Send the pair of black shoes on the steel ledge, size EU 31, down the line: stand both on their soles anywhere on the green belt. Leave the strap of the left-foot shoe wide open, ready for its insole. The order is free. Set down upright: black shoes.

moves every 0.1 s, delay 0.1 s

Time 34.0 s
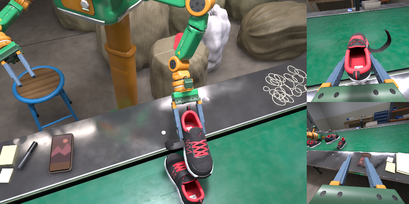C552 R392655397560532427420527446042e367634491 L537675353523557421405497470065e532594414

L550524494501481498500
L546529494501482498500
L533535496500487498500
L520538498500492499500
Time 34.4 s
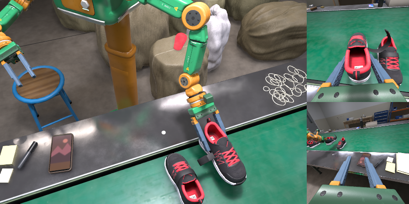C552 R392655397560532427420527446042e367634491 L557687349543557431415500447065e528608411

L509534501500495499500
R499500502500500499500 L502526502
L500519503
L500513503
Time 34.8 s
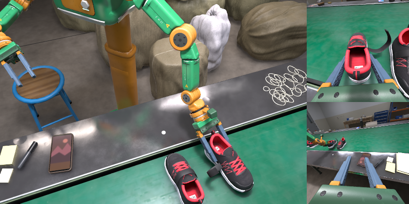C552 R392655397560531427420527446042e367634491 L561699348548557433418501443065e522620411

L500507502
R500499501 L499502502
hold
hold
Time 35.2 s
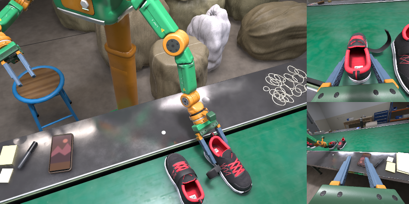C552 R392655397561531427420527446042e367634491 L561702349548557433418501442065e518625412

L499502501501501500515
hold
hold
hold
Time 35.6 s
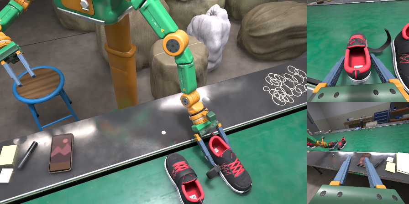C552 R392655397561531427420527446042e367634491 L560703349547557433418501443080e518625412

hold
R499500502
hold
hold
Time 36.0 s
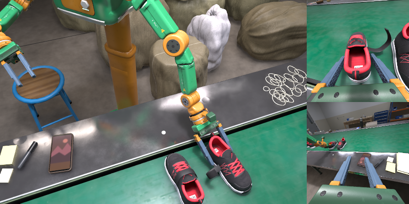C552 R392655397561531427420527446042e367634491 L560703349547557433418501443080e518625412

L500499501
L499498502
L497491504e510485496
L494482508
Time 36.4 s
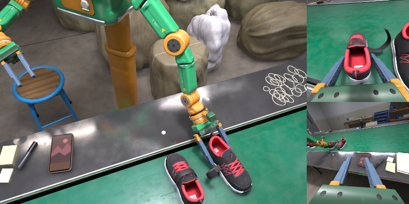C552 R392655397561531427420527446042e367634491 L560702349547557433418501443080e520623411

L491470513
L487460517
L485453519
L485451519
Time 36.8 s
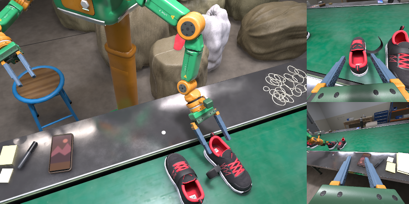C552 R392655397561531427421527446042e367634491 L556689355547558434418501443080e528609411

L486451518
L488455516
L491465512
L494476508
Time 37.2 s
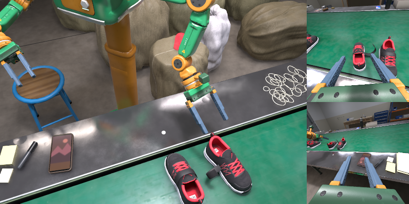C552 R392655397561531427420527446042e367634491 L551668363548558434418501442080e533586417

L496488503
L499495501
hold
hold
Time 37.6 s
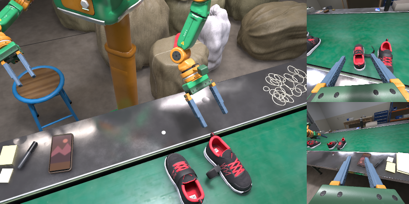C552 R392655397561531427420527446042e367634491 L550665364548558434418501442080e533583418

L499500501
hold
hold
hold
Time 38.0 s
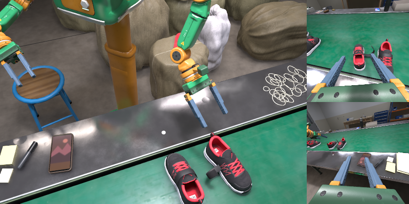C552 R392655397561531427420527446042e367634491 L550665364547558433418501443080e533583418

hold
hold
hold
hold
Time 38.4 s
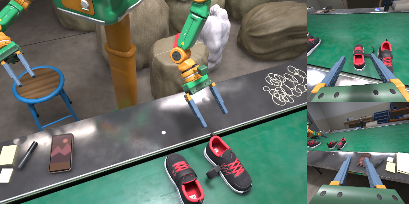C552 R392655397561531427420527446042e367634491 L550665364547558433418501443080e533583418

done
